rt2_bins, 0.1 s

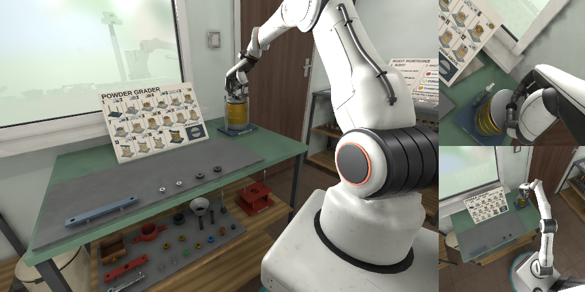R 698 -396 174, -2 -1 -100, 100 -7 -2, 6, tips 24 47 155, 25 85 157, 9 64 89, -14 60 80, -31 59 73. Base. Camera 56 403 392, 63 -64 -43, -73 -68 -6

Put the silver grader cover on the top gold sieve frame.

0 128 128 126 128 128 128 255 128 128 128 128 128 128 128 128 128 128 128 128 128 128 128 128 128 128
